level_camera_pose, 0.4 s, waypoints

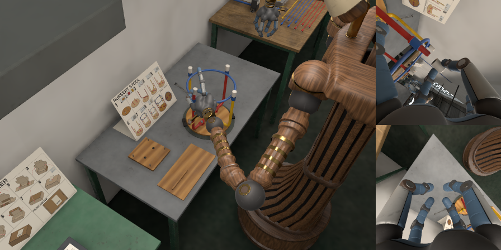R 482 1190 1807, 0 100 0, -57 0 -82, 40, tips 0 -30 179, 30 0 179, 0 30 179, -30 0 179. L 54 1201 1277, -27 15 95, -96 -7 -26, 18, tips 0 24 182, 136 0 163, 2 -14 180, -139 0 161. Base. Camera 1579, 1 75 66, 100 -1 0
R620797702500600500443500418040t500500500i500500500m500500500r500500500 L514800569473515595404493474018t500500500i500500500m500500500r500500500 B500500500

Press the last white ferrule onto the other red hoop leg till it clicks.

R620798702500600500443500418040 L513803572473515595404493474003t500495498m500508496r499500499
